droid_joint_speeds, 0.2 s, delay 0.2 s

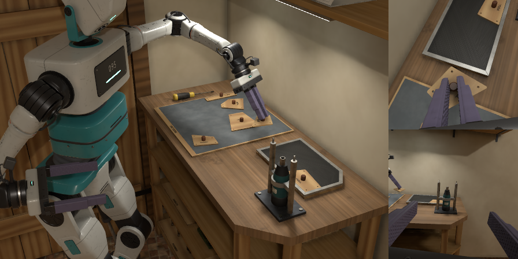R joints -39 10 72 128 -53 82 -60, 264 -365 248, 81 58 -7, 58 -81 -6, 128. L joints 90 71 -100 101 -98 47 11, 563 345 115, 50 -21 -84, -37 -93 1, 14. Torso joints 365. Camera 802 -1203 925, -27 83 -49, 95 30 -3

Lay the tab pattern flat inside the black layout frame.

[-0.01, 0.02, 0.03, 0.02, 0.02, -0.01, 0.04, 0.00, 0.00, -0.73, -0.06, -0.72, -0.24, 0.08, 0.71, 1.00, -0.014]
